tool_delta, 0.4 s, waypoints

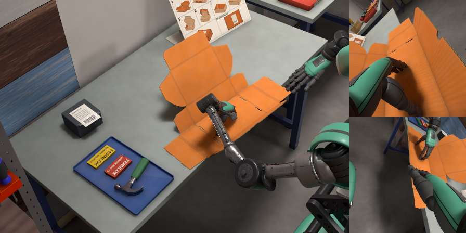R 476 1252 1387, 7 100 2, -96 8 -26, 28, tips 56 104 74, 26 141 100, 4 153 102, -18 145 97, -39 123 85. L 120 1344 1292, 0 100 1, -62 1 -79, 96, tips 15 13 123, 21 -106 124, 4 -107 125, -13 -107 122, -28 -103 103. Base. Camera 2140, -5 70 71, 100 6 0

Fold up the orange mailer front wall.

R518528507492500498501t500500500i500502496r500501500 L501502498497501500500t500500500i500500500m501505502l500499500 B500500500
